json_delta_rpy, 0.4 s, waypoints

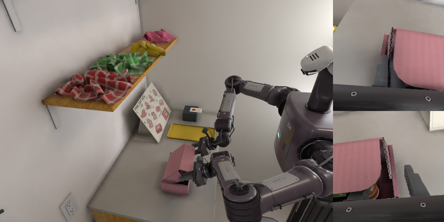R 545 -96 115, 86 0 -51, -2 -100 -3, 50. L 551 94 111, 86 3 -51, 7 -100 4, 2. Base. Camera 433 752 911, 22 -82 -53, -97 -23 -5

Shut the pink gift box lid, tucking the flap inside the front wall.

{"right": {"position": {"x": -26.8, "y": -52.9, "z": 18.1}, "rotation": {"roll": -5.0, "pitch": 3.7, "yaw": 6.3}}, "left": {"position": {"x": 0.4, "y": 0.0, "z": 0.6}, "rotation": {"roll": -0.1, "pitch": -0.3, "yaw": 0.2}, "grip": 0.00}, "base": {"forward": 0.0, "left": -0.1, "turn_left": -0.1}}
